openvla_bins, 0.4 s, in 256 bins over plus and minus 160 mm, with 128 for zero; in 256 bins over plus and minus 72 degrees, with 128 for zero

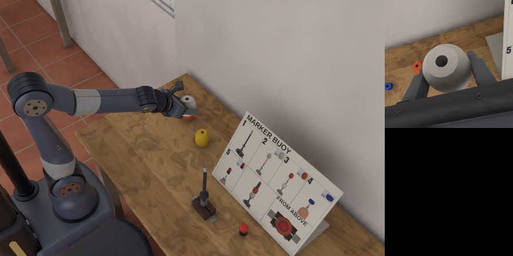R -12 -77 1407, 60 5 80, 62 60 -51, 57. Base. Camera 1302, 0 -64 -77

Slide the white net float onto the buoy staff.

144 149 78 128 147 150 110 128 128 128
